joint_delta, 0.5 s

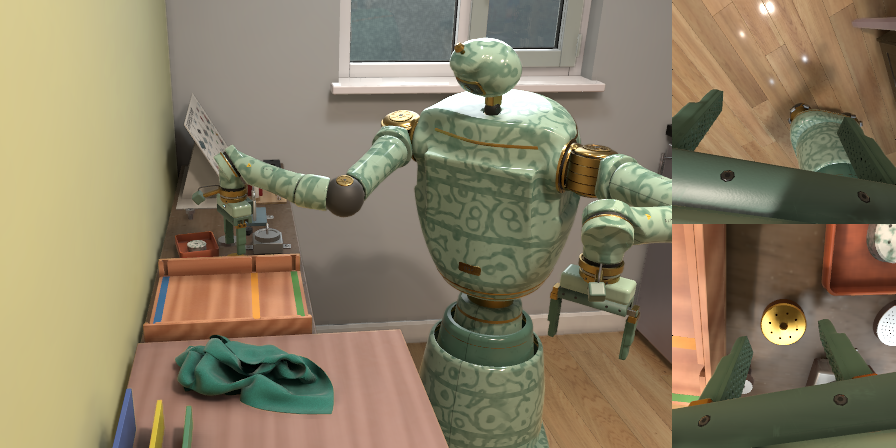R joints 89 -11 80 96 62 122 80, 469 -493 52, -1 -1 -100, -41 -91 1, 64. L joints 107 62 -86 91 133 -120 70, 538 390 139, 0 0 -100, 0 -100 0, 110. Torso joints 222. Camera 1647 638 779, -76 -53 -38, -58 81 2

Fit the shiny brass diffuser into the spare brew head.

R480502501493524495510500
